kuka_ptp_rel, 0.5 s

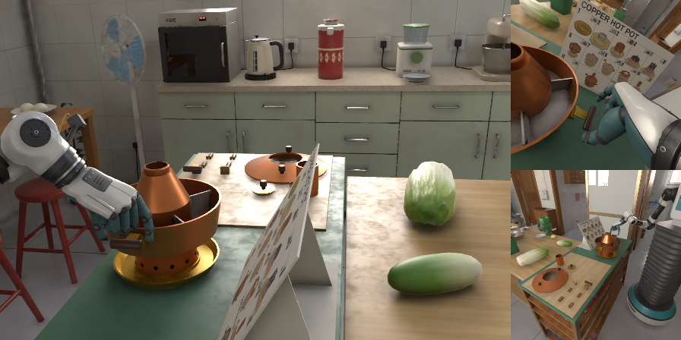R joints -6 26 121 -1 -85 65, 406 -373 162, 17 14 -98, 62 -78 0, 49, tips 14 3 125, 15 90 126, 7 44 66, -10 42 58, -22 41 53. Torso joints 444. Base. Camera 89 -1122 567, 59 72 -36, 76 -65 -4

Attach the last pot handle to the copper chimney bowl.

PTP_REL {A1 23.02, A2 -2.12, A3 -16.98, A4 -4.31, A5 -14.29, A6 -7.68}
GRIP(54.9)
SET_thumb({thumb_x 0.0, thumb_y 2.8, thumb_z 0.1})
SET_index({index_x -0.1, index_y -1.0, index_z 0.2})
SET_middle({middle_x 0.0, middle_y -0.5, middle_z 4.0})
SET_ring({ring_x 0.1, ring_y 0.5, ring_z 4.1})
SET_little({little_x 0.9, little_y -1.4, little_z 4.1})
